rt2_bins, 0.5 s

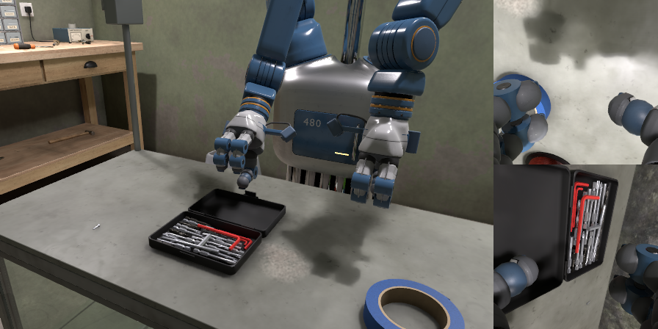R 550 -72 799, 70 8 -71, 71 3 70, 57, tips 0 -41 111, 15 39 112, -15 39 112. L 558 170 817, 21 0 -98, -98 3 -21, 47, tips 0 36 108, 16 -34 109, -16 -34 109. Camera 1101 210 1063, -84 -40 -37, -44 90 2

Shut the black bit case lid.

0 73 133 116 127 66 134 127 128 128 128 128 128 128 128 128 128 128 128 128 128 128 128 149 128 128 128 128 128 128 128 128 128
